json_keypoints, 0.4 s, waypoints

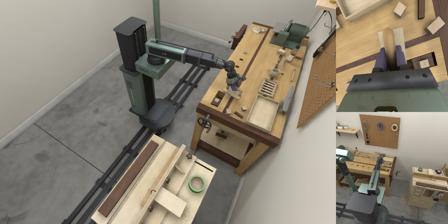R 720 67 106, 53 -11 -84, -21 -98 0, 21. Base. Camera 789 -1009 1116, -31 50 -81, 85 52 -1
{"arm": {"points": [656.4, 80.2, 206.4, 724.4, 87.0, 105.6, 715.7, 46.5, 105.5]}, "base": [0.0, 0.0, 0.000]}

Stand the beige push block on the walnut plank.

{"arm": {"points": [616.0, -40.4, 205.6, 679.0, -59.8, 104.8, 670.2, -77.8, 104.8]}, "base": [0.0, 0.2, 0.000]}
